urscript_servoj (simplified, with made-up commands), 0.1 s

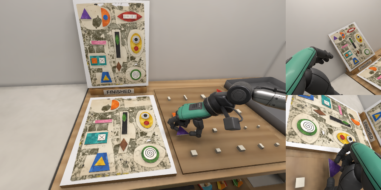R joints 112 79 -110 120 102 -48 -23, 447 -213 39, -1 -1 -100, 53 85 -1, 21, tips 17 21 106, 17 71 108, 6 43 68, -10 41 61, -21 40 55. L joints 121 129 -80 130 137 -51 -24, 355 362 304, 49 -45 -75, -72 26 -64, 96, tips 15 12 123, 21 -106 124, 4 -106 125, -13 -107 122, -28 -104 102. Torso joints 208. Base. Head -9 26. Camera 166 -14 422, 80 -14 -58, -15 -99 3
right: servoj([1.9574, 1.3718, -1.9195, 2.1019, 1.7767, -0.8325, -0.3945])
right: rq_move(199)
right: set_thumb([0.017, 0.021, 0.106])
right: set_index([0.017, 0.071, 0.108])
right: set_middle([0.006, 0.043, 0.068])
right: set_ring([-0.010, 0.041, 0.061])
right: set_little([-0.021, 0.040, 0.055])
left: servoj([2.1152, 2.2587, -1.4002, 2.2669, 2.3888, -0.8877, -0.4155])
left: rq_move(0)
left: set_thumb([0.015, 0.012, 0.123])
left: set_index([0.021, -0.106, 0.124])
left: set_middle([0.004, -0.106, 0.125])
left: set_ring([-0.013, -0.107, 0.122])
left: set_little([-0.028, -0.104, 0.102])
set_torso([0.208])
set_base([0.000, 0.000, 0.0000])
set_head([-0.1557, 0.4538])

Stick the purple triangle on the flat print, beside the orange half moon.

right: servoj([1.9621, 1.1719, -1.9390, 2.0109, 1.7444, -0.7625, -0.2739])
right: rq_move(206)
right: set_thumb([0.016, 0.021, 0.106])
right: set_index([0.017, 0.067, 0.107])
right: set_middle([0.006, 0.043, 0.069])
right: set_ring([-0.010, 0.040, 0.061])
left: servoj([2.1147, 2.2596, -1.4060, 2.2673, 2.3887, -0.8857, -0.4194])
set_torso([0.209])
set_base([0.000, 0.000, 0.0001])
